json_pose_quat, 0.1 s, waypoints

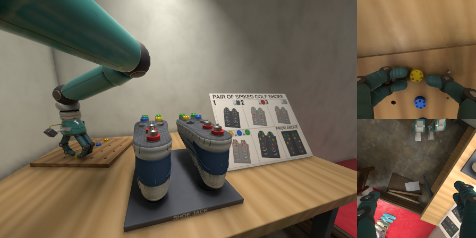R 412 -151 347, 0 0 -100, 1 100 0, 126, tips 0 -75 146, 12 74 147, -12 74 147. L 189 651 24, 0 -1 -100, -58 82 0, 28, tips 0 23 130, 12 -22 131, -12 -22 131. Base. Head 46 11. Camera 171 67 256, 68 70 -19, 72 -70 0
{"right": {"position": [0.412, -0.151, 0.347], "rotation": [0.001, -0.003, -1.000, -0.001], "gripper": 0.126, "thumb": [0.000, -0.075, 0.146], "index": [0.012, 0.074, 0.147], "middle": [-0.012, 0.074, 0.147]}, "left": {"position": [0.189, 0.651, 0.024], "rotation": [0.003, 0.302, -0.953, 0.003], "gripper": 0.028, "thumb": [0.000, 0.023, 0.130], "index": [0.012, -0.022, 0.131], "middle": [-0.012, -0.022, 0.131]}, "base": [0.000, 0.000, 0.000], "head": [0.798, 0.193]}

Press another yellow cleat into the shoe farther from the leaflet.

{"right": {"position": [0.412, -0.151, 0.346], "rotation": [-0.001, -0.004, -1.000, -0.002]}, "left": {"position": [0.189, 0.651, 0.018], "gripper": 0.027, "thumb": [0.000, 0.024, 0.130], "index": [0.012, -0.022, 0.132]}, "head": [0.787, 0.195]}
